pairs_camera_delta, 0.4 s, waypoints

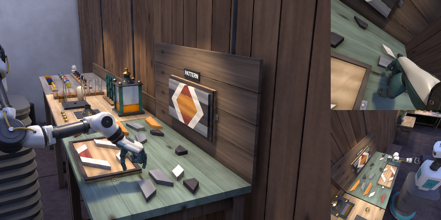R -122 222 1303, 2 96 28, 99 -7 15, 39, tips 15 10 124, 15 84 126, 6 43 74, -10 40 66, -21 39 59. Base. Camera 622, -1 -96 -27

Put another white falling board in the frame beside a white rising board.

position x=+74 y=+14 z=-47 rotation rx=-0.5 ry=+29.1 rz=+8.1 grip=-1 thumb thumb_x=+0 thumb_y=+0 thumb_z=+0 index index_x=+0 index_y=+0 index_z=+0 middle middle_x=+0 middle_y=+1 middle_z=-1 ring ring_x=+0 ring_y=-1 ring_z=+0 little little_x=+1 little_y=+0 little_z=+0 | base forward=+0 left=+0 turn_left=+0.0
